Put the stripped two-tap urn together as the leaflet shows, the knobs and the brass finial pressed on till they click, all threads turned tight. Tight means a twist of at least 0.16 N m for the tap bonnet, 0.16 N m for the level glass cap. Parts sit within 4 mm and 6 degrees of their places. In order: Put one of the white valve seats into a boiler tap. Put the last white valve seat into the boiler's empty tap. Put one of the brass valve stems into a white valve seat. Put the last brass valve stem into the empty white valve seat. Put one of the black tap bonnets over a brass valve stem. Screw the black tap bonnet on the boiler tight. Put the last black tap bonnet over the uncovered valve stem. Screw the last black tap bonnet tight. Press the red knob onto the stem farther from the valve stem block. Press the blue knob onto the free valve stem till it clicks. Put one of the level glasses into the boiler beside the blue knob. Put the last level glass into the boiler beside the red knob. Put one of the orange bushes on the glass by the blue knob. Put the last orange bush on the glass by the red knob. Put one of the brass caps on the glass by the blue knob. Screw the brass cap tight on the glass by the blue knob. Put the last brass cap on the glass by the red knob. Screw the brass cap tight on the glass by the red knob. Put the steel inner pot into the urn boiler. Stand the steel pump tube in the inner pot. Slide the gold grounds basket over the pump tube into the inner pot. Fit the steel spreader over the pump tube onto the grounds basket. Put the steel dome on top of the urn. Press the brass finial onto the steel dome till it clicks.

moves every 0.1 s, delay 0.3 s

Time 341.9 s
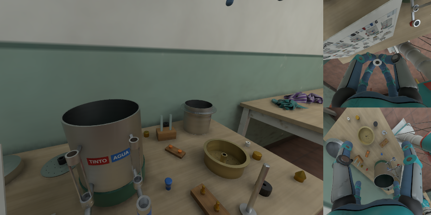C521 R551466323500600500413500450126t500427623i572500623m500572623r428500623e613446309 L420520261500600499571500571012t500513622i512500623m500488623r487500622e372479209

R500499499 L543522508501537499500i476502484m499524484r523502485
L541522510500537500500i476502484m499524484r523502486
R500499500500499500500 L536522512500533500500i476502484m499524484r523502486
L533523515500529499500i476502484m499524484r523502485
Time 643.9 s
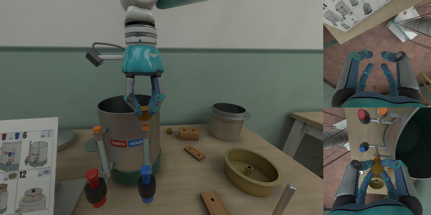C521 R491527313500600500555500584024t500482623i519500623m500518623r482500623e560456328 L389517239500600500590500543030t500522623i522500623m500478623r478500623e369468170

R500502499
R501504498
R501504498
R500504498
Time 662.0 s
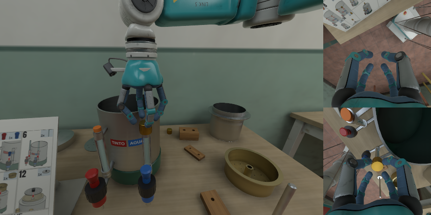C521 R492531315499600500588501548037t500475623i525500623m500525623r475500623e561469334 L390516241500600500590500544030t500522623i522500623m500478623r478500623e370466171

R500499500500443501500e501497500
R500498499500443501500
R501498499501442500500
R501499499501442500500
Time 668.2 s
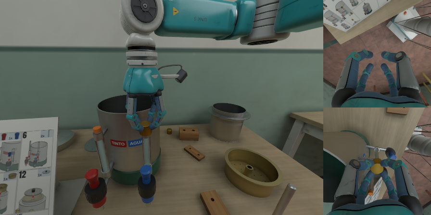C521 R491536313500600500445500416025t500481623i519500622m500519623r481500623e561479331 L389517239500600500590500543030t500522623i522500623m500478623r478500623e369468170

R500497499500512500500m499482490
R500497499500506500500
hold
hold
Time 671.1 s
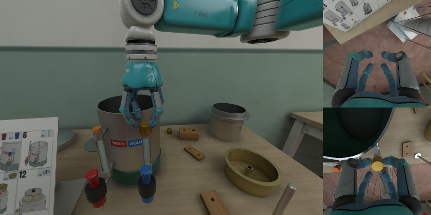C521 R491534313499600500575500434037t500475623i525500623m500525623r475500623e561478331 L389517239500600500590500543030t500522623i522500623m500478623r478500623e369468170

R500499500501442501500
R500498500501442500500
R500498499500442500500
R501499499500443500500
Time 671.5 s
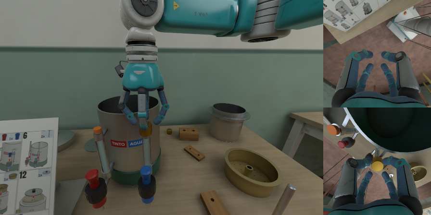C521 R491534313500600500599501515037t500475623i525500623m500525623r475500623e561478331 L389518239500600500590500543030t500522623i522500623m500478623r478500623e369468170

R501499500500442501500
R501499500500442501500
R500499499500442501500
R500498499501443500500e498495500
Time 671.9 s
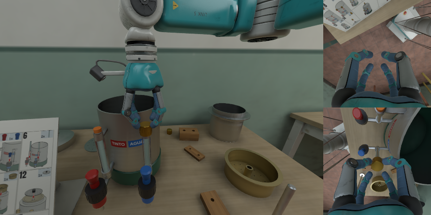C521 R492534313500600500551500586037t500475623i525500623m500525623r475500623e561478331 L389518239500600500590500543030t500522623i522500623m500478623r478500623e369468170

R500498499501448500500
R501499499500454500500
R501503499500467500500
R500506500500479500500
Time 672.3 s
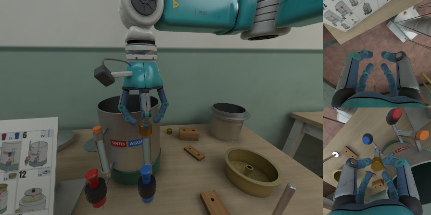C521 R491533313500600500468500595037t500475623i525500623m500525623r475500623e561477331 L389518239500600500590500543030t500522623i522500623m500478623r478500623e369468170

R500505500500489500500
R500503499500495500500
hold
hold
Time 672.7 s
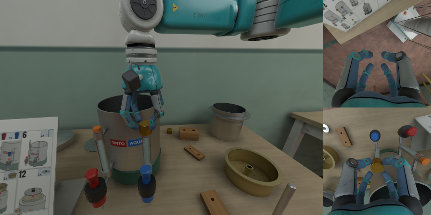C521 R492534315500600500430500571037t500475623i525500623m500525623r475500623e561476334 L390516241500600500590500544030t500522623i522500623m500478623r478500623e370466171

hold
Rt500505500i495500500m500495500r505500500
hold
Rt500505500m500495500r505500500
Rt500505500i495500500m500494500r505500500
Rt500501500i495500500m500494500r501500500
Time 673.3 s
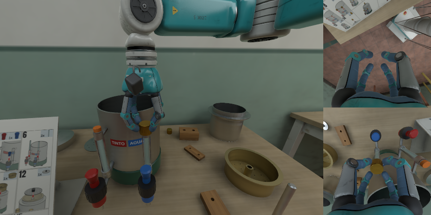C521 R492535315500600500428500569035t500476623i524500623m500525623r476500623e561476334 L390516241500600500590500544030t500522623i522500623m500478623r478500623e370466171

Ri497500500m500499499
Rt500508497i491500496m500489495r511500495
Rt500515493i482500491m500481490r521500490
Ri482500490m500481490r520500490
Rm500481490
hold
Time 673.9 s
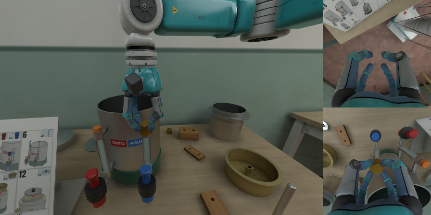C521 R492535315500600500428500569026t500480624i519500624m500519624r480500624e561476334 L390516241500600500590500544030t500522623i522500623m500478623r478500623e370466171

hold
R501498499500506500500
R501498499500516500500
R500498499500528500500
R500498499500538500500
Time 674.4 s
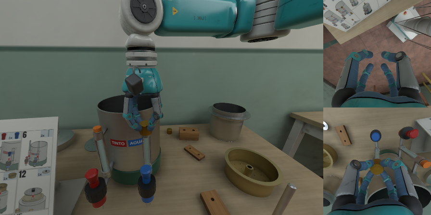C521 R492535315500600500429500570024t500482623i518500623m500519623r481500623e561477334 L390516241500600500590500544030t500522623i522500623m500478623r478500623e370466171

R501498499500544500500
R501498499500546500500
R501498499500546500500
R501498499500547500500
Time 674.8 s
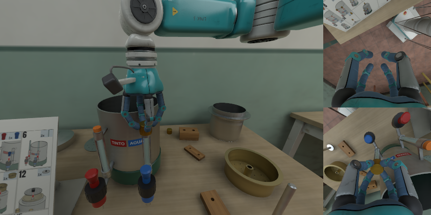C521 R492535315500600500469500595024t500482623i518500623m500519623r481500623e561477334 L390516241500600500590500544030t500522623i522500623m500478623r478500623e370466171

R501498499500548500500
R501497499500547500500t500515492i480500489m500479489r521500489
R500497499500546500500t500513494i483500491m500482491r518500491
R500498499500546500500t500514493i482500490m500481490r519500490
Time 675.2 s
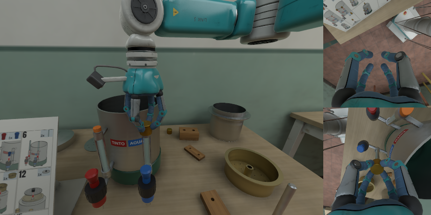C521 R492535315500600500538500592024t500482623i518500623m500519623r481500623e562478334 L390516241500600500590500544030t500522623i522500623m500478623r478500623e370466171

R501497499500547500500t500513494i483500491m500482491r518500491
R500497499500547500500
R500497499500548500500
R500497499500548500500
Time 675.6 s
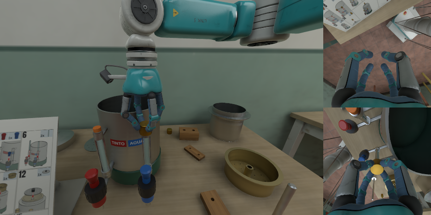C521 R492535315500600500589500545024t500482623i518500623m500519623r481500623e562479334 L390516241500600500590500544030t500522623i522500623m500478623r478500623e370466171

R500497499499547500500
R500497499499546500500
R500497499500546500500t500514492i481500489m500480489r520500489
R500497499500546499500t500513494i483500491m500482491r518500491
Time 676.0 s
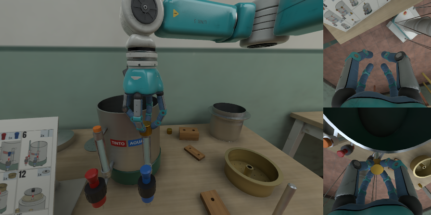C521 R492535315500600500597500475024t500482623i518500623m500519623r481500623e562480334 L390516241500600500590500544030t500522623i522500623m500478623r478500623e370466171

R500497499500542499500t500514493i481500490m500480490r519500490
R500497499500533500500t500515492i479500488m500478488r522500488
R500497499500524500500t500517491i477500487m500476486r524500487
R500497499500517500500t500518490i476500485m500475485r525500486
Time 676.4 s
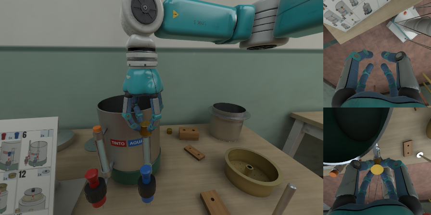C521 R492535315500600500559500419024t500482623i518500623m500519623r481500623e562481333 L390516241500600500590500544030t500522623i522500623m500478623r478500623e370466171

R500497499500513500500
R500496499500512500500
R500496499500511500500
R500497499500507500500
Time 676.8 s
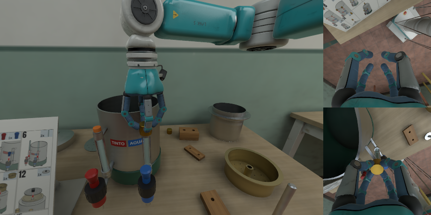C521 R492535315500600500528500404023t500482623i518500623m500518623r481500623e562482333 L390516241500600500590500544030t500522623i522500623m500478623r478500623e370466171

R500496499500505500500
R500496499500505500500
R500496499500505500500
R500496499500504500500
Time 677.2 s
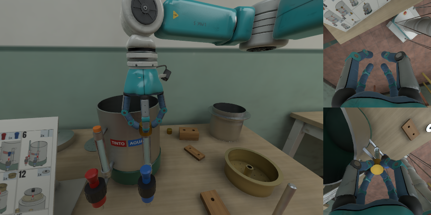C521 R492535315500600500516500401023t500482623i518500623m500519623r481500623e562482333 L390516241500600500590500544030t500522623i522500623m500478623r478500623e370466171

R500497499500505500500
R500497499500505500500
R500496499500505500500
R500496499500505500500
